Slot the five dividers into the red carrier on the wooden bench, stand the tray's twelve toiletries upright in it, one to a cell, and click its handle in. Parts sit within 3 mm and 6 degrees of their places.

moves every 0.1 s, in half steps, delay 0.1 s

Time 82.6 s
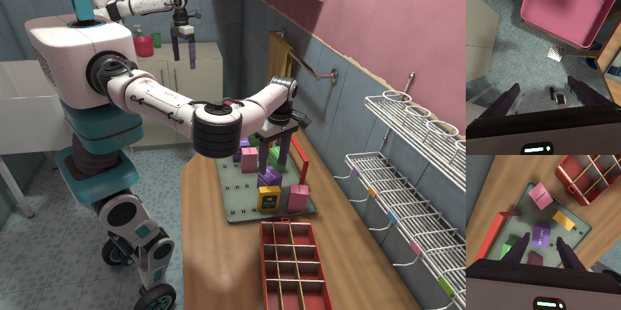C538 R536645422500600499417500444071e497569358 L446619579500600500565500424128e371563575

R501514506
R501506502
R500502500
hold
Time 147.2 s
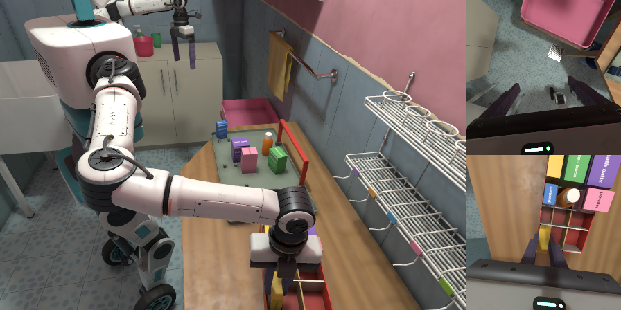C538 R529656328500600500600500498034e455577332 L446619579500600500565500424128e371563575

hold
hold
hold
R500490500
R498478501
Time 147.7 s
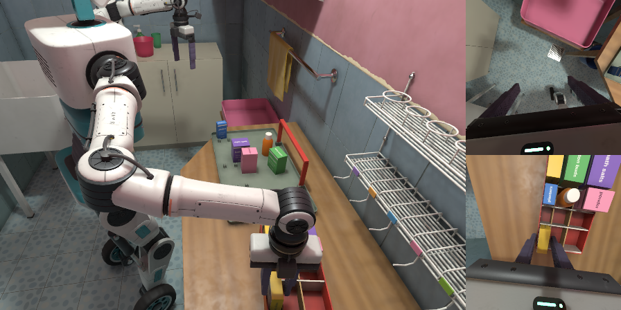C538 R529655328500600500600500498038e455576332 L446619579500600500565500424128e371563575

R498464513e495498498
R496452527500498500540e492496498
R493454556500498500540e492494498
R488464584500498500540e495494498
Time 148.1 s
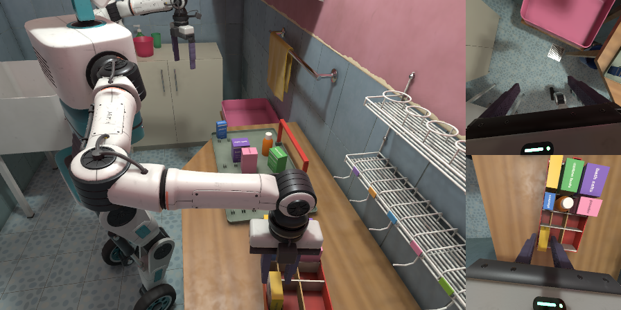C538 R528646334500600500600500499047e453575332 L446619579500600500565500424128e371563575

R487476600500496500534e500498500
R486486602501496502500e510498502
R487494604501496502500e518500504
R486500605501496502500e523502506
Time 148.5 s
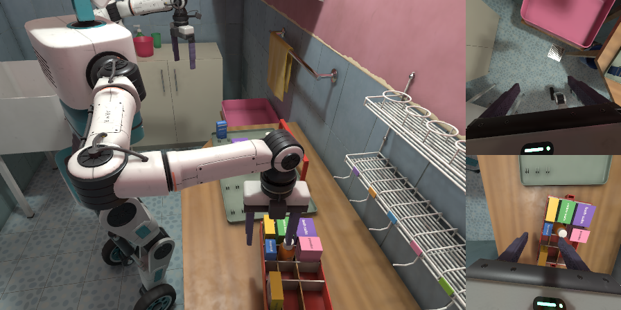C538 R525642356500600499600500502081e454575332 L446619579500600500565500424128e371563575

R487502607503496501500e532498508
R487504604503496501500e537496510
R487504604501496502500e546498514
R486502605500496500500e553498519
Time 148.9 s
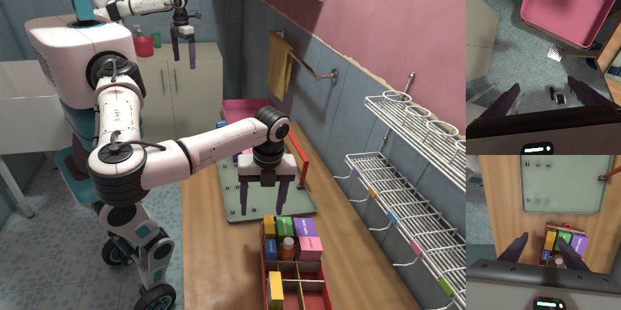C538 R523643379500600500600500505081e463575334 L446619579500600500565500424128e371563575

R486502605502496499500
R487502604503496501500
R487502604503496501500
R486504605500496500500
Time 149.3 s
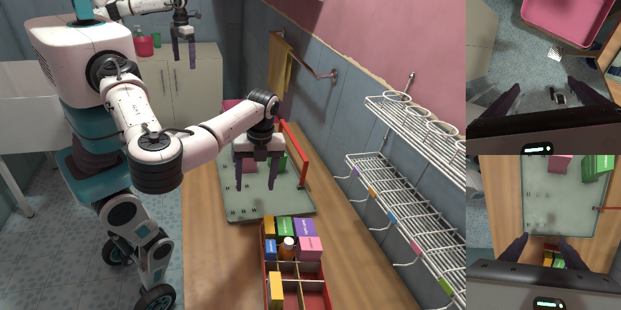C538 R520643402500600500600500508081e477572341 L446619579500600500565500424128e371563575

R486504605500496500500
R486502605503496501500
R487502604503496501500
R487502604502496499500
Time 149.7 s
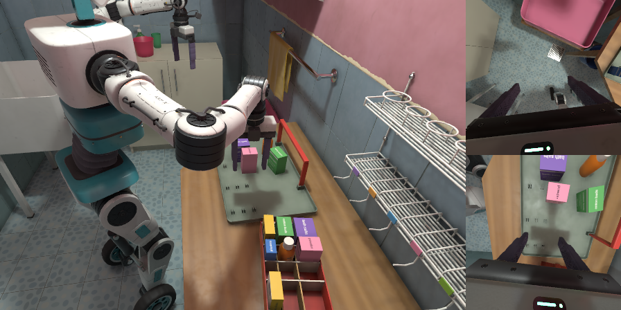C538 R517644425500600499599500510081e494570354 L446619579500600500565500424128e371563575

R487502604502496499500
R487502604502496499500
R487502604501496502500e552488594
R486502602501496502500e545484598
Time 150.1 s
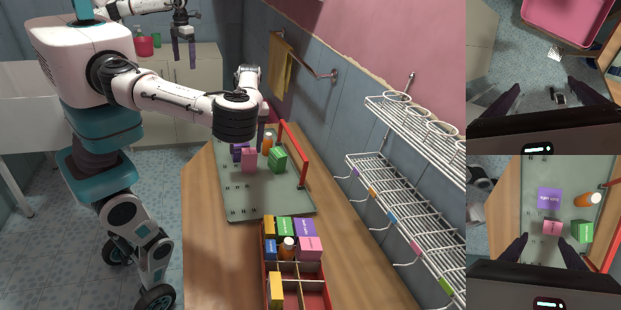C538 R514645447500600499599500513081e507568374 L446619579500600500565500424128e371563575

R489500594502496499500e534492590
R489500578502496499500e523498574
R493502558
R496502539502498499500
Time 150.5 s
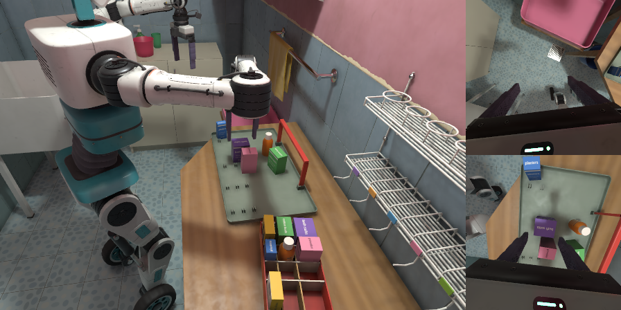C538 R512645465500600499599500516081e513567391 L446619579500600500565500424128e371563575

R498500522
hold
hold
hold
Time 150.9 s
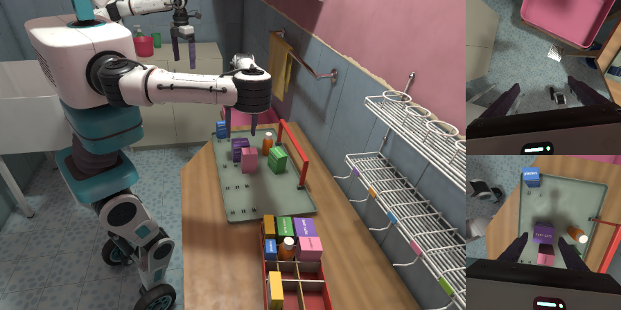C538 R512645467500600500599500516081e514567393 L446619579500600500565500424128e371563575

hold
R500506500
R502514499
R502528499
R502540499
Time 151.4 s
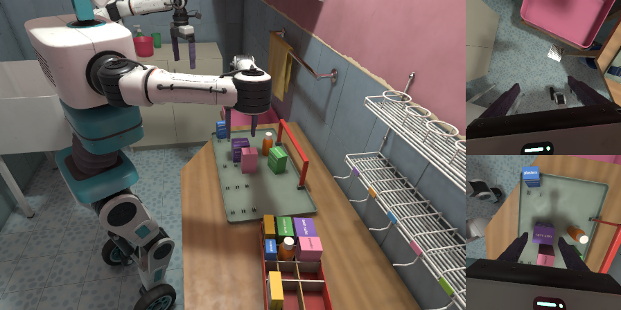C538 R512647467500600500599500516081e514568393 L446619579500600500565500424128e371563575

R499544498
R500542500
R500532500
R500520500
